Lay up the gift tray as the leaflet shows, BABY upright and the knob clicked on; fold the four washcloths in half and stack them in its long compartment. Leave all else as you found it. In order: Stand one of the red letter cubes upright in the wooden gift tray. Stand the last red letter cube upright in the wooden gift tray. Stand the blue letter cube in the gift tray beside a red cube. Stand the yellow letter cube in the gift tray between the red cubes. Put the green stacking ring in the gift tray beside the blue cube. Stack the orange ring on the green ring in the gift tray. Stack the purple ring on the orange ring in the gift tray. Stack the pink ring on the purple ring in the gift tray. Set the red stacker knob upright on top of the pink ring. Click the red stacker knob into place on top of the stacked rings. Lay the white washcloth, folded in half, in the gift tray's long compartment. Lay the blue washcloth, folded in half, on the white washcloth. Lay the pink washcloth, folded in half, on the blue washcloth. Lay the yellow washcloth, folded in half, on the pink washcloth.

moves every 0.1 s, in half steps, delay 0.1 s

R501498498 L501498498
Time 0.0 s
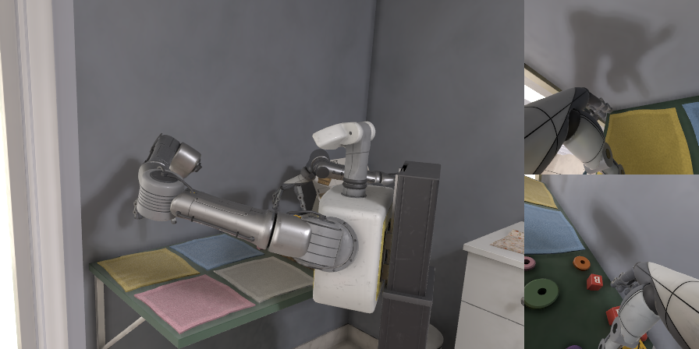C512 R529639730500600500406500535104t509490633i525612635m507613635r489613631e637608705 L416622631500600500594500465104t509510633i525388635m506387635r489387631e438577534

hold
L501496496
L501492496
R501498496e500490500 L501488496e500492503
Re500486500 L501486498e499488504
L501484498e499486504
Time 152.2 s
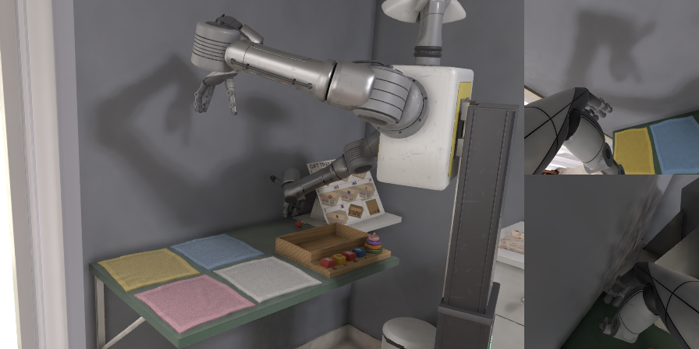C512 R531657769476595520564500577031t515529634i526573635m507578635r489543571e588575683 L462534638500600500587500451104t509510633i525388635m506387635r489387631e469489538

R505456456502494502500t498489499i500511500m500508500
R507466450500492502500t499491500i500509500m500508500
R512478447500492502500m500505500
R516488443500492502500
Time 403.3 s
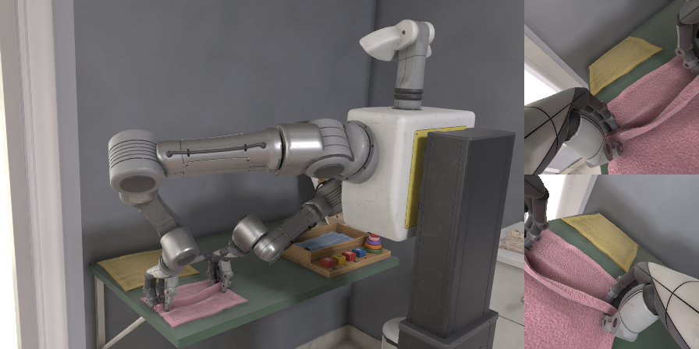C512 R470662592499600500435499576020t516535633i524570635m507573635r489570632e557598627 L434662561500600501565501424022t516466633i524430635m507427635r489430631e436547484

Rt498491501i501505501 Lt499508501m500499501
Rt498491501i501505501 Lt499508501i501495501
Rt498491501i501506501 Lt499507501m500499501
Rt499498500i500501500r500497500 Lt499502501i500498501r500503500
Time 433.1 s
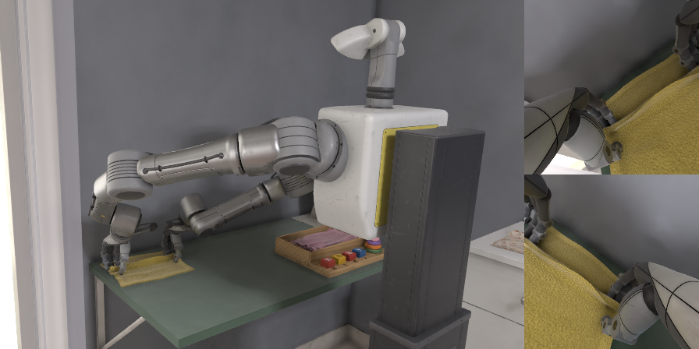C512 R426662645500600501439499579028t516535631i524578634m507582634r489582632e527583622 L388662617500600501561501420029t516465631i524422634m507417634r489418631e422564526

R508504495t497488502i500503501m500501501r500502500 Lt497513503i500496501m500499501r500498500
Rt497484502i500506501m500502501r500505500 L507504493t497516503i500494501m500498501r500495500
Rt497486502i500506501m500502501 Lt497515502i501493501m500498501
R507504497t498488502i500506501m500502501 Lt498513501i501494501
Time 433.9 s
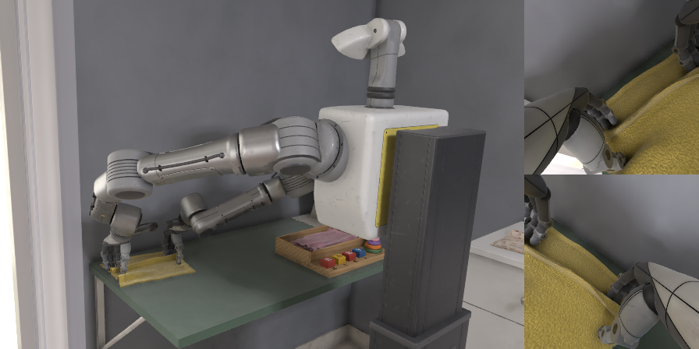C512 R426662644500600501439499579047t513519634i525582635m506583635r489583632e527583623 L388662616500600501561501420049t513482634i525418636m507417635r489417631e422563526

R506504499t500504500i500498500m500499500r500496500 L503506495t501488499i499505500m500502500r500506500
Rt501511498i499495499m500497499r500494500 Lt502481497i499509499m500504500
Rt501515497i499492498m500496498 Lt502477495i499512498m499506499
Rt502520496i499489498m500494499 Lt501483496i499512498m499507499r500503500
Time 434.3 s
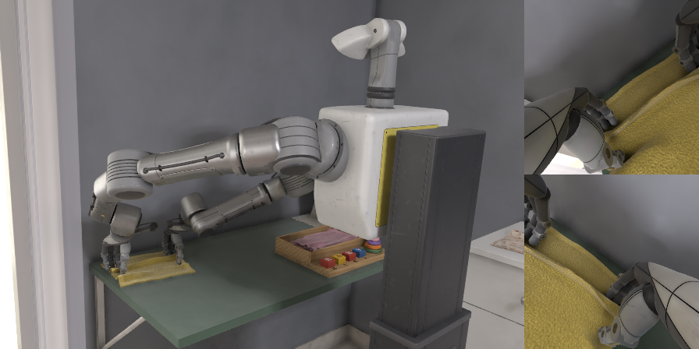C512 R426662644500600501439500579046t513519634i525582636m507582635r489579632e527583623 L388662616500600501561500420039t514475634i525421636m507418635r489422631e422563526

Rt501517496i499489498m500494499r500498500 L506506494t500493499i500508499r500504500
R507502497t500513497i500490499m500494500r500497500 Lt498502501i500504499r500505500
R508502495t500508499i500492499m500494500r500496500 Lt498505502i500502500m500502501r500504500
Rt499502500i500496499r500496500 Lt498507502i500500501r500501500
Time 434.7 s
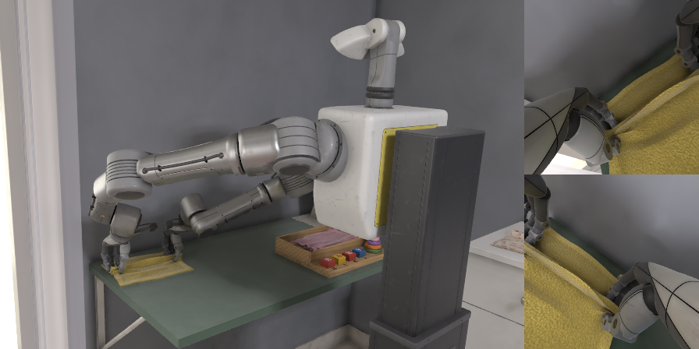C512 R426662645500600501439500579018t517540630i524571634m507576634r489575632e528583623 L388662616500600501561501420017t517460631i524429634m506424634r489426631e422563526

R507504497t498497502i500498500m500497500r500495500 Lt498510502i500497501m500500501r500497500
Rt498495502r500495500 L506506494t498511502i500495501r500495500
Rt498494502i500500501 Lt498510502
Rt498494502i500501501m500499501 Lt499508502i501495501
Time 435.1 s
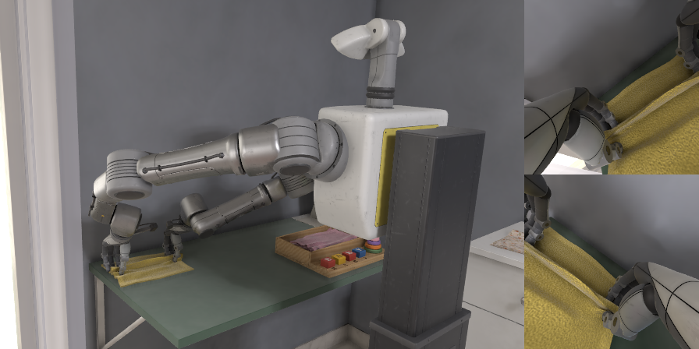C512 R426662644500600501439499579013t517541631i524569634m507573634r489570632e528584623 L388662616500600501561501420025t516467633i524428635m506424635r489426631e422563526

R506506499 Lt499507502i501495501m501500501
Rt499495502r500499500 Lt499507501i501494501
Lt500502501i500498501m500501501r500502500
R507506497t499494501i500503500r500501500 Lt500498500i500501500r500504500
Rt498492501i501505501m500501501r500505500 Lt501493498i500504499m500502499r500506500
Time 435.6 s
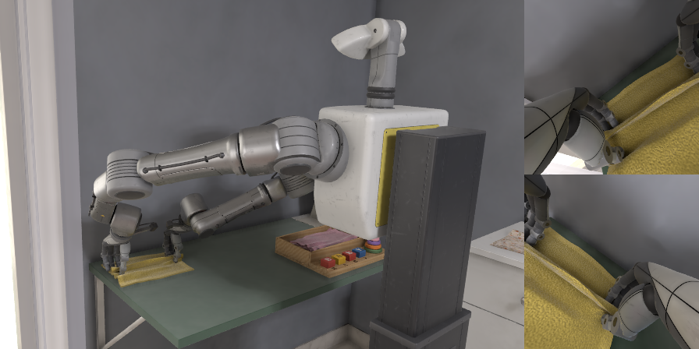C512 R426662644500600501439499579017t516537633i524568635m507572635r489568632e527584623 L388662616500600501561501421033t515473634i525425635m507423635r489423631e422563526

Rt498491501i501505501m500502500r500507500 Lt501488497i499507498m500503499r500505500
Rt498491501i501505501 Lt501491498i499505499
R507504497t498491501i500505501 Lt500494499
Ri500504501m500500501r500499500 L506506494t500495499i500504500m500503500
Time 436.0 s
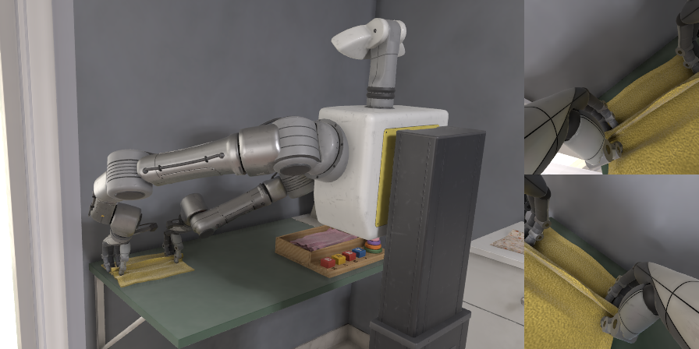C512 R426662644500600501439499579022t516533633i525570635m507573634r489574632e528584623 L388662616500600501561501420022t516465632i524429634m507424635r489430631e422563526

Ri500504501 Lt500490497i500507498m500504499
Rt500502500i500501500m500500501r500496500 Lt500491497r500501500
Rt501509498i500497499m500499499r500496500 L508508495t499496499i499505499m500503500r500502500
Rt501516497i499493499m500497499 Lt498502502i500501501m500501501
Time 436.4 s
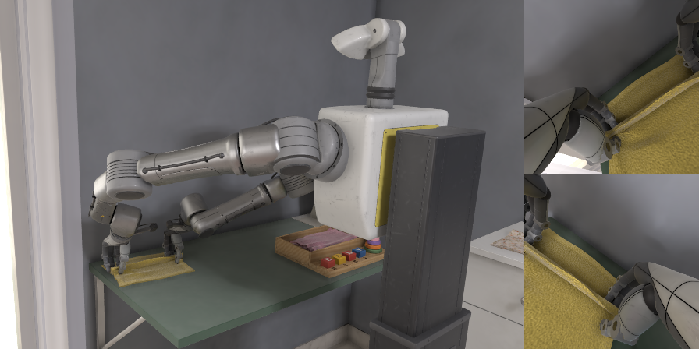C512 R426662644500600501439500579027t515529633i524571635m507573635r489573632e528584623 L388663616500600501561501420012t517458631i525433634m507427634r489430631e422563526

Rt501515497i499493499 Lt498505502i500499501m500500501
Rt500512496i499492498m500496499r500499499 L506508494t499502501i500501500m500501501r500502500
Rt500508497i500492498m500496499r500497500 Lt499502501m500502501r500503500
R507504497t499506498m500496499 Lt499500500
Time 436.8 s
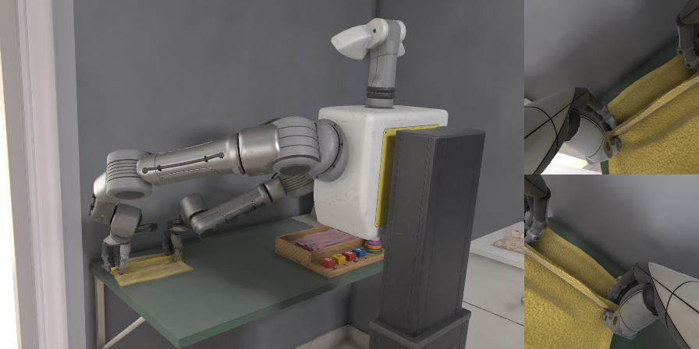C512 R426662644500600501439499579009t518543631i524567634m507571634r489569632e528584623 L388662616500600501561501421013t517460632i524433634m507428634r489432631e422563526

R507504497t499506498i499493498 Lt500495499i500504499m500503500
Rt499506498i499493498m500497500r500498500 Lt500495498m500504499
Rt499504499i499494499 L506508494t500496499m500503500
R507506497t499506499i499493499m500497500 Lt500495498i499505499m500504499
Rt500508497i499491497m500496499r500498500 Lt500489496i499508498m500505499
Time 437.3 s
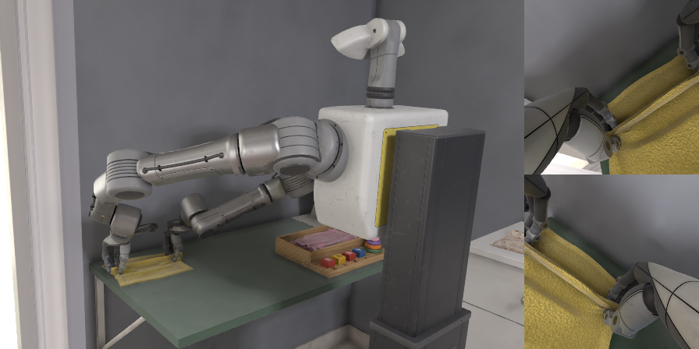C512 R426662644500600501439499579006t518545631i524566634m507568634r489566632e528584623 L388662616500600501561501420010t517458632i525434634m507430634r489434631e422563526

Rt500509497i499491497m500495499 L509506494t500488496i499509498
R507504497t500510497i499490497r500498500 Lt500489496r500501500
R508504495t500509497 L506508494t500489496i499509497m500504499r500502500
R508506495t500510496r500498499 L506508494t500489496
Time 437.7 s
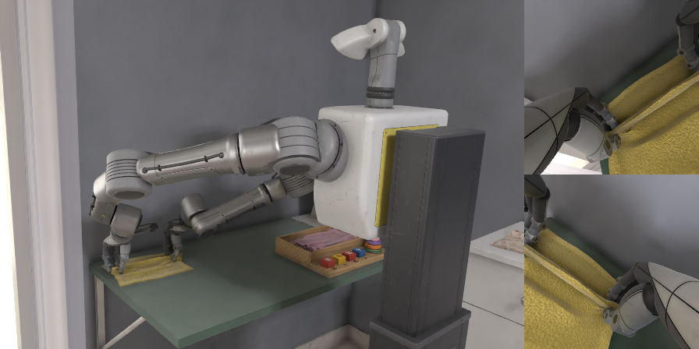C512 R426662644500600501439499579005t518545631i524566634m507567634r489565632e528584623 L388662616500600501561501421006t518456631i525435634m507432634r489434631e422563526

Rt500510496i499489497m500495499 Lt500489496i499509497
Rt500510496 Lt500489495m499504499
R508506495t500510496 Lt500489495
Rt500511496i499488496m499495498r500498500 L507506493t500489495
R508506495t500511496 L507508493t500489496
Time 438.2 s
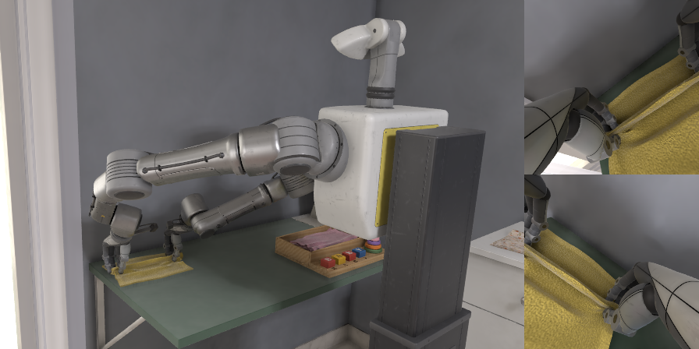C512 R426662644500600501439499580004t518546631i524566635m507566635r489563631e528584624 L388662616500600501561501421006t518456631i525435634m506432634r489436631e422563526

Rt500511496 Lt500489496
Rt500511495 Lt500489496m500504499
Rt500511495 L507506493t500488495r500501500
Rt500511495 Lt500488495i499510497
Rt500511496 L506508494t500488495
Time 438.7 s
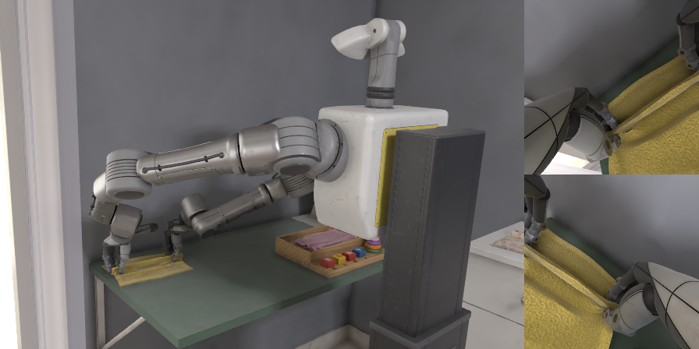C512 R427662644500600501439499580004t518546631i525566635m506566634r489562631e528584624 L388662616500600501561501420005t518456631i525435634m506432634r489436631e422563525

R508504495t500511496 Lt500488496
Rt500511496 L506506494t500488495
R507506497t500511495 Lt500488495m500505499
Rt500511495 Lt500488495r500501500
Rt500511495 Lt500488495
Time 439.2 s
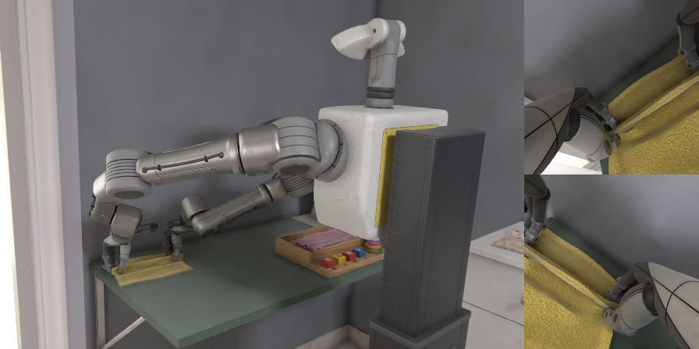C512 R427662644500600501439499580004t518546631i525566635m506566634r489562631e528584624 L388662615500600501561501421005t518455632i525435634m507433634r489437631e422563525

Rt500511495 Lt500488495
Rt500511496m500495499 Lt500488495
R507504497t500511496 L508504495t500488495
R507494497498502499500t500511496 L508494495t500488495
R505482496t500512495i499488496m500495498e496484507 L508482495498502499500t500488495
R504466498t500512495r499499500e494470517 L508466498t500488495
R503448499498500499500t501513495m500495498e498470522 L507448500t501487495i498510497r500501500
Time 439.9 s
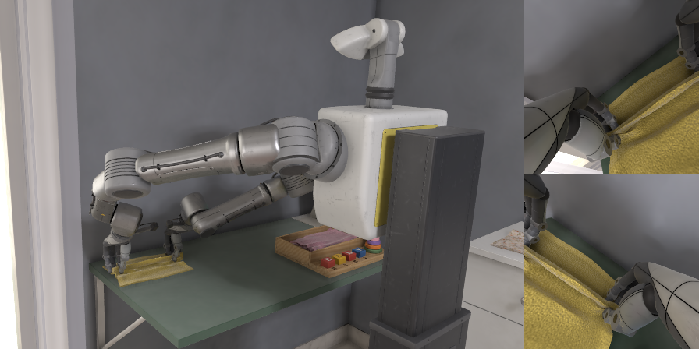C512 R427661643500600500440500580004t518545632i525565635m506565635r489562631e528583625 L389661615500600500560500420004t518455632i525436634m507434634r489437631e421562524

R506434499t501513495e502472527 L509432501t501487495
R507426500t501513495r500499500e504468531 L511424502t501487495
R514422504t501513495i498488496e511462540 L517420503498500499500t501487495i499510497m500504499
R524424507t501513495e517464545 L525424506t501486495
